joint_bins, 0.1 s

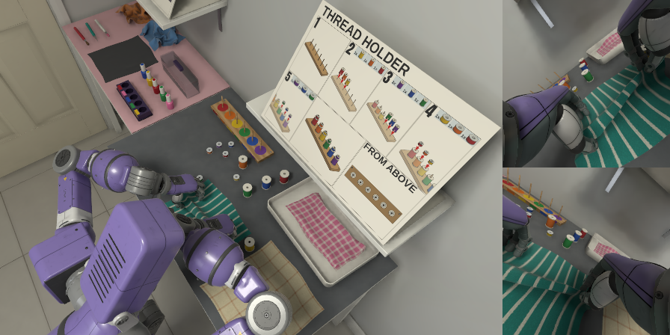R joints 152 13 -83 120 -107 105 -72, 482 50 50, 5 0 -100, 99 -11 5, 0, tips 15 42 123, 20 55 125, 4 54 124, -13 52 121. L joints 128 74 -59 141 75 -87 58, 475 213 33, 3 -1 -100, -99 11 -3, 47, tips 14 -16 124, 21 -78 126, 4 -78 125, -13 -79 122. Torso joints 129. Base. Camera 274 -368 1081, 34 45 -83, 79 -61 0

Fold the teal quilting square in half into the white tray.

128 128 128 128 128 128 128 0 128 128 128 128 128 128 128 128 128 128 128 128 127 127 127 129 126 128 129 128 129 127 128 128 128 128 129 129 128 129 129 128 128 128 128 128
